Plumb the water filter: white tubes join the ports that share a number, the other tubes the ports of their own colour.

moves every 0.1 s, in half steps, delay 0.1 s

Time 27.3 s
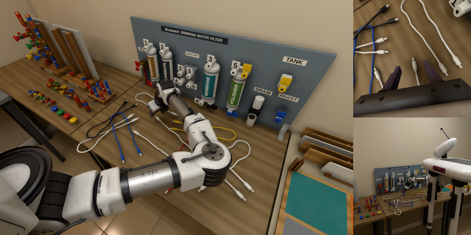C546 R464654407471589536578500563058e512596301

R502518501500500500467
R503538503500498500500
R503556503e495528505
R501558504e495524505
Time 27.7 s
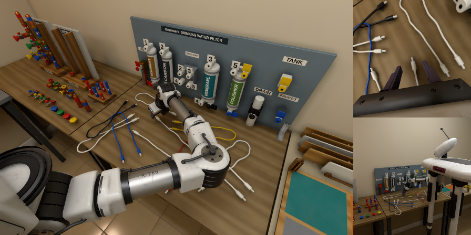C546 R464659408471589535577500564047e512598301

R501552502
R500540500
R499522498
R502508499
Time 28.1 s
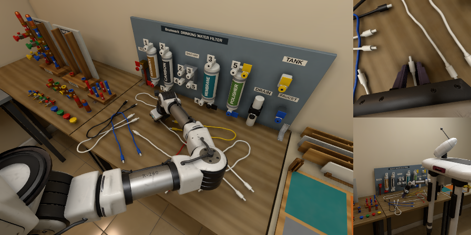C546 R464668408470589536577500564025e511603302

hold
hold
hold
R502508499499500498475
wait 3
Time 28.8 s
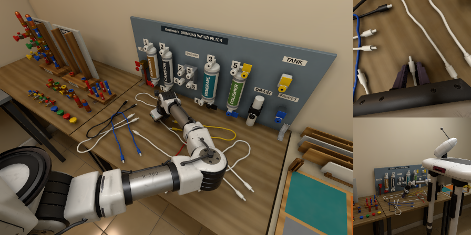C546 R464668408470589535577500564022e511603302

hold
R502508501
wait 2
R504482501500506500500
R509456502500514500500
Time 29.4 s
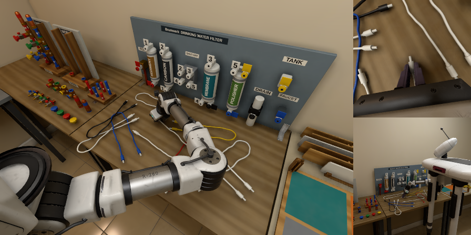C546 R464668408471589536577500564012e511603302

R530442504502536499500e511458480
R557450503500556500500e511454478
R582468502500566500500e510464475
R596482501498568501500e508474475
